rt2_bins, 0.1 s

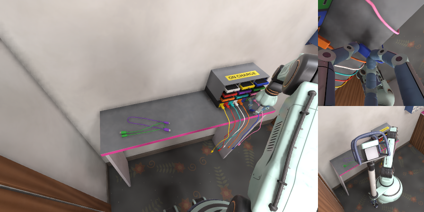R 388 -470 881, 0 1 -100, -99 -17 0, 14, tips 0 -32 149, 6 3 145, -5 3 145. Base. Head -15 50. Camera 47 190 1524, 62 -17 -77, -26 -97 0

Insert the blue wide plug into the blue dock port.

0 128 128 128 128 128 128 255 128 128 128 130 128 129 125 128 130 128 128 128 128 128
